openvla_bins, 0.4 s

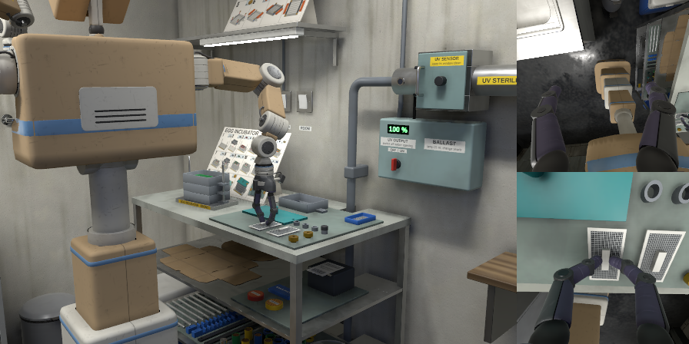R 19 152 1563, 1 98 18, 64 13 -76, 9, tips 0 -9 146, 0 17 147. L -746 -209 1538, 1 98 18, 82 -11 57, 126, tips 0 75 146, 0 -74 147. Base. Camera 458, -1 -98 -18

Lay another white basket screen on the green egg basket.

127 123 128 128 128 128 0 128 134 125 128 116 123 128 128 128 128 128 128 255 128 128 128 128 128 128 128 128 128
